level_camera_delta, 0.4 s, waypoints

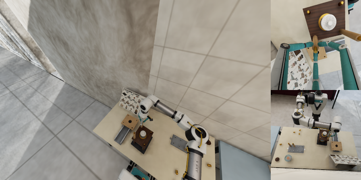R 64 845 392, -4 100 0, -98 -4 -20, 16, tips 0 -15 198, 11 6 198, -13 7 198. Base. Camera 1149, 0 71 70, 100 0 0

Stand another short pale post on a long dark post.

R500509500500500500485t500518494i476485488m525485488 B500500500
